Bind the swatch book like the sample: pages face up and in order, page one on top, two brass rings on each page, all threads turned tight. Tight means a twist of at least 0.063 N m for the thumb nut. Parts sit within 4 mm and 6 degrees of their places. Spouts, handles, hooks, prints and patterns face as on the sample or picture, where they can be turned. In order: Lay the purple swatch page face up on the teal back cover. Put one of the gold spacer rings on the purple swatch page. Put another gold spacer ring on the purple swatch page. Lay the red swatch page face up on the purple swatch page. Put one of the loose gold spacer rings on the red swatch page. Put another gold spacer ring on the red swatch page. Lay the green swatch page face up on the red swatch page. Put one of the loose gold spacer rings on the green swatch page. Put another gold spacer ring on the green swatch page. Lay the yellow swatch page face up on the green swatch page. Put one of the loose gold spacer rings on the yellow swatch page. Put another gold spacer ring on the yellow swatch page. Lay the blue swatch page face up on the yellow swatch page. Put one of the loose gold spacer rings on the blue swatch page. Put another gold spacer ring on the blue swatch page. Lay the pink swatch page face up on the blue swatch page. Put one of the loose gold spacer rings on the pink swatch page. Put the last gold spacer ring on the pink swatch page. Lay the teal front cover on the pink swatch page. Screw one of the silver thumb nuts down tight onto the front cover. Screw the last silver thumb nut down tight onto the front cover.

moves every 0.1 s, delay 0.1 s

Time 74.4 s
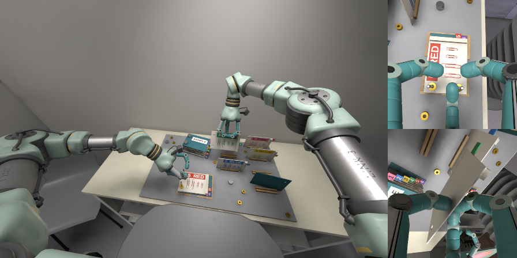C542 R538611355494593463487463408000t500491632i505505632m494505632e570546312 L491628320572569489527458414026t500520632i518489633m482490633e385572304

R465489437479500503500 L505487506494498474500
R465493439479500503500 L505487505494498474500
R468497443479500503500 L506487505494498474500
R475503455482500503500 L507487505494498473500
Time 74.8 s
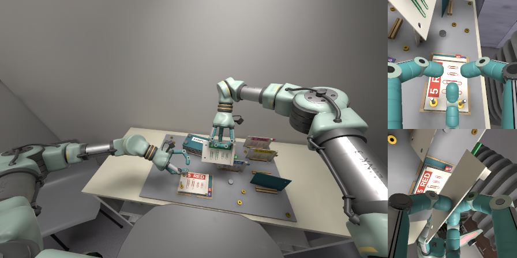C542 R528608338492584446488446417000t500491632i505505632m494505632e573545312 L493624322586549487517447417026t500520632i518489633m482490633e382581297

R484507469486500502500 L507487505494498473500
R492507483 L507487505494499474500
L506488505494499475500
L506489504495500479500
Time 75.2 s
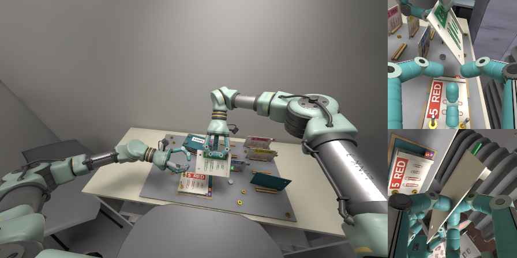C542 R521609326490573433490432427000t500491632i505505632m494505632e572549312 L495619324597518486500438422026t500520632i518489633m482490633e383593291

L504492503496499484500
L503494501
hold
hold
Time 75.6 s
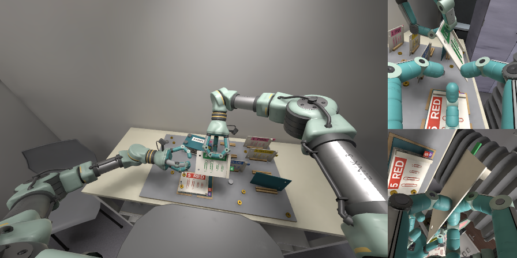C542 R521610325490573432490432428000t500491632i505505632m494505632e572550313 L496617325599502486491436424026t500520632i518489633m482490633e386602288

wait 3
R501499498
hold
hold
L506498499500501499500
L511498499e510510504
L517498497e514514504
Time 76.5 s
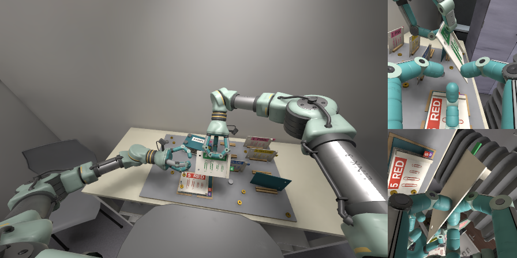C542 R521610325490573432490432428000t500491632i505505632m494505632e572550313 L497617326599500486489435424026t500520632i518489633m482490633e386603288

L521498496t500496501i496502500m504502500e515514504
L521497495t500495501i496503500m505503500
R501499498 L518498495t500495500i496503500
L512498496t500495500i495503500m505503500
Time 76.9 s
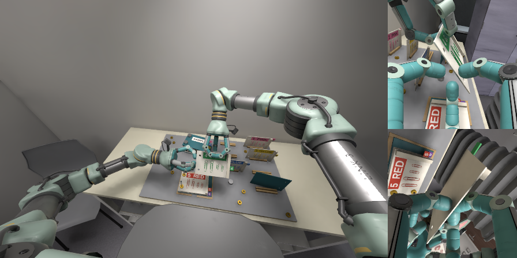C542 R521609325490573432490432428000t500491632i505505632m494505632e572550313 L503616325599500485489435424018t500517633i515491633m485491633e390607289

Lt500496500i495503500m505503500
Lt500496500i495503500m505503500
L502499499t500495500i495503500m505503500
Lt500495500i495503500m505503500
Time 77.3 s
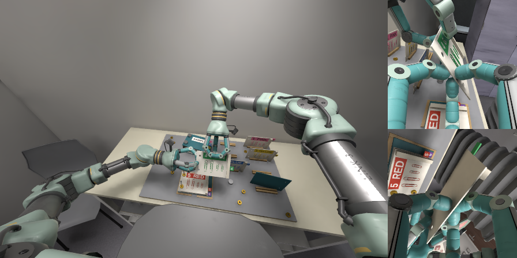C542 R521610325490573432490432428000t500491632i505505632m494505632e572550313 L505616324599500485489435424007t500512633i510494633m491495633e392607290

Lt500500499i495503499m505503499
Lt500496497i495503496m506504495
Lt500489490i486508486m514509485
Lt500482485i480512477m521512476
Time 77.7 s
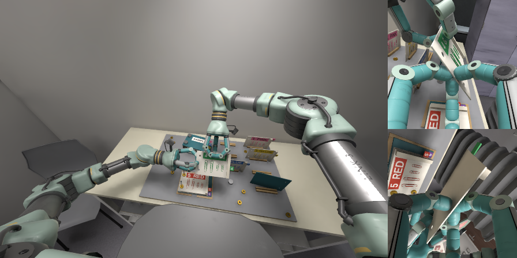C542 R521610325490573432490432428000t500491632i505505632m494505632e572550313 L505616324599500485489435424002t500511633i507496633m493496634e392608290

Lt500482485i478513476m522513475
Rt500510493i488492489m512492489 Lt500482486
R502498499t500499500i499500500m501500500
Rt500498500i501501500m499501500
R502497500t500497500i502501500m498501500
